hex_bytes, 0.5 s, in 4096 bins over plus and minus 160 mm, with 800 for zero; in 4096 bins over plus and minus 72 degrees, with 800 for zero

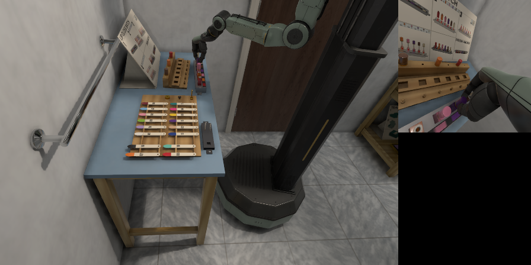R 32 553 1160, -1 100 -1, -62 0 79, 5, tips 19 40 148, 21 73 150, 8 54 76, -13 52 68. Base. Camera 1415, 4 69 72, 100 -6 0

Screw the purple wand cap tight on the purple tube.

8067F38007FA804B48FFF800800800800800800800800800800800800800800800
